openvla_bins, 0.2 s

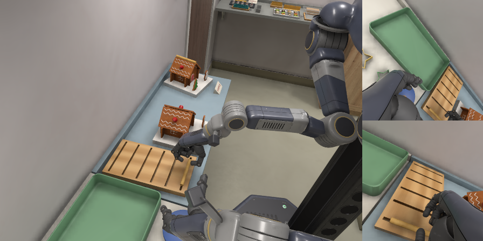R 19 144 846, -11 88 47, -93 -26 27, 12, tips 17 28 106, 17 67 108, 6 43 74, -10 40 66, -22 39 60. L 7 167 566, -6 -33 94, 72 -67 -19, 96, tips 15 12 123, 21 -106 124, 4 -106 125, -13 -107 122, -28 -104 102. Base. Camera 722, 5 -75 -66

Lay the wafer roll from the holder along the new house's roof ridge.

127 139 132 135 115 118 33 128 128 128 128 128 128 128 128 128 128 128 128 128 128 128 128 128 128 128 128 128 255 128 128 128 128 128 128 128 128 128 128 128 128 128 128 128 128 128 128
